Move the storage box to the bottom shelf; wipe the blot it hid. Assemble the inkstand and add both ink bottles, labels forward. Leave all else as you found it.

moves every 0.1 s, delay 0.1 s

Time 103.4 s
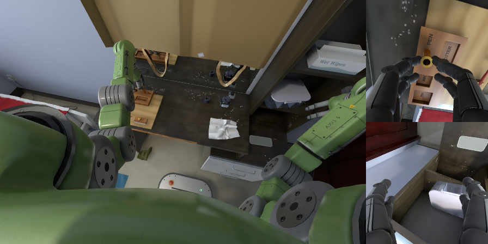C564 R654621319546584530412546508126t518426647i518574647m482574647r482426647e582615256 L437672392500600500491500400014t520514646i518484647m482477647r482523647e449601316

hold
hold
L500498500500509500500
L500498501500518500500
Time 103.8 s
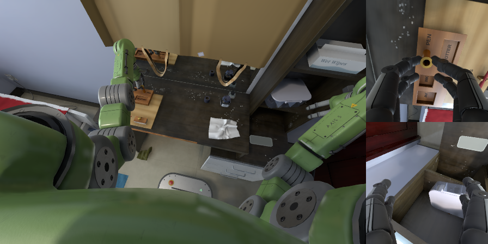C564 R654621319546584530412546508126t518426647i518574647m482574647r482426647e582614256 L437672392500600500489500401014t520513646i518484647m482477647r482523647e449601316

L500499501500514500500
hold
hold
hold
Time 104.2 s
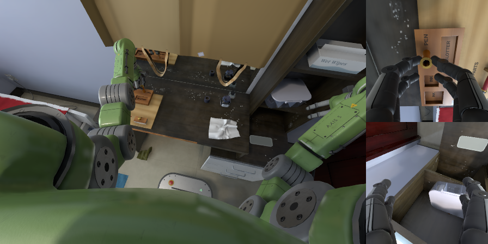C564 R654621319546584530412546508126t518426647i518574647m482574647r482426647e582614256 L437672393500600500472500404013t520513646i518484647m482477647r482523647e449601316

Lt500518500i500489500m500495500r500505500
Lt500516499i500490499
Lt500515498
Lt500509500i500490500
Lt499502501i500496500
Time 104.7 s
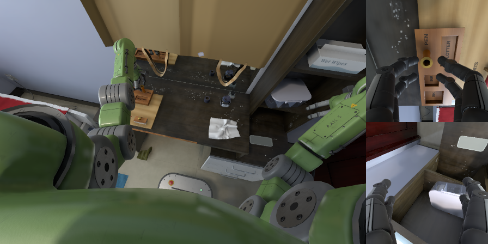C564 R654621319546584530412546508126t518426647i518574647m482574647r482426647e582614256 L437672393500600500473500404036t520528645i518476647m482473647r482527647e449601316

L500499499t499499502
Lt499497501
hold
Lt500499500
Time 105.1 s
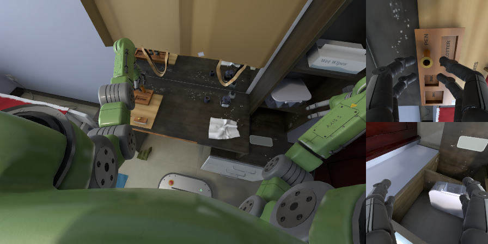C564 R654621319546584530412546508126t518426647i518574647m482574647r482426647e582614256 L437672393500600500473500404042t519529646i518472647m482472647r482528647e449601317

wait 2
Lt500506500i500495500m500494500r500506500
Lt500511500i500489500m500488500r500512500
Lt500516500i500484500m500483500r500516500
Lt500517500i500482500m500481500r500518500
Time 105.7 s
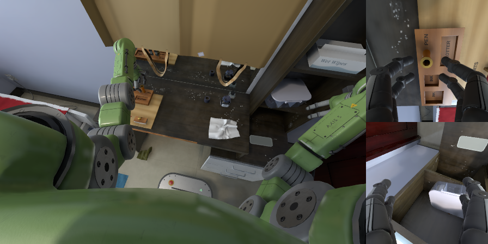C564 R654621319546584530412546508126t518426647i518574647m482574647r482426647e582614256 L437672393500600500473500404055t519536647i518465647m482465647r482535647e449601317

Lt500516500i500481500m500481500r500519500
Lt500515500i500481500m500481500r500519500
Lt500517500i500481499m500482499r500519499
Lt500518500i500481499m500482499r500518499
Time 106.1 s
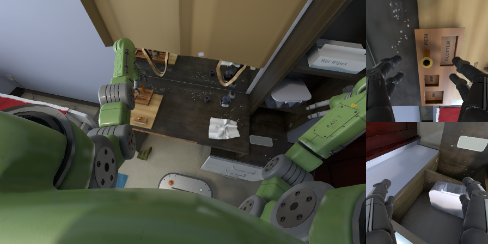C564 R654621319546584530412546508126t518426647i518574647m482574647r482426647e582614256 L437672393500600500473500404098t519556647i518443647m482442647r482557647e449601317

Lt500517499i500484498m500485498r500515498
Lt500509498i500503500m500503500r500497500
L500495498t500485501i500513501m500513501r500487501
L500488498t500479501
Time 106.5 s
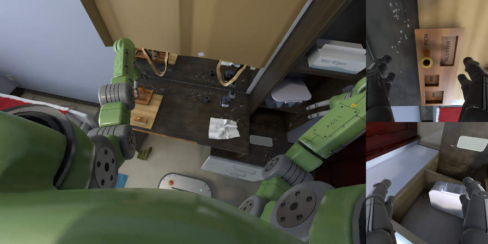C564 R654621319546584530412546508126t518426647i518574647m482574647r482426647e582614256 L437672393500600500473500404126t519574646i518431647m482432646r482568646e449601317

L500480493500497501500t500484500i500511500m500512500r500488500
L501474487500492501500i500510499m500511499r500489499
L502479473499483503500i500510500m500511500r500489500
L503489460498475505500t500498500i500511500m500512500r500488500
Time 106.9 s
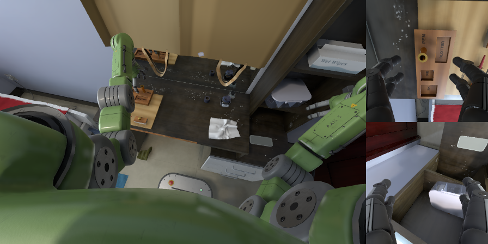C564 R654621319546584530412546508126t518426647i518574647m482574647r482426647e582614256 L437663389498600500481500402092t519554647i518446647m482447646r482552646e450599313

L504498453497471506500t500495500i500512500m500513500r500487500e510510465
L504502452497469506500t500492500i500511500m500512500r500488500e509511466
L504504454497469507500t500490500i500512500m500512500r500488500
L504507454497469507500t500490500i500512500m500512500r500488500
